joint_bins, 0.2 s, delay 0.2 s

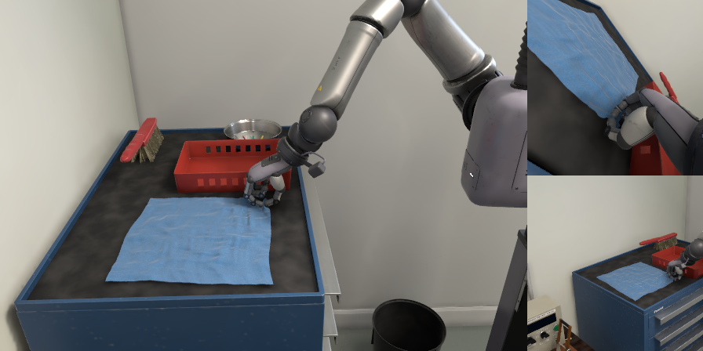R joints 142 -1 31 110 -102 -28 108, 515 24 961, 5 1 -100, 100 7 5, 0, tips 14 31 92, 16 44 92, 5 37 62, -9 34 55. Torso joints 762. Camera 417 793 1438, 11 -88 -47, -99 -11 -2

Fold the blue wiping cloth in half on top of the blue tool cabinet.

122 125 133 113 145 123 109 1 128 128 128 128 127 128 128 128 127 128 128 127 128
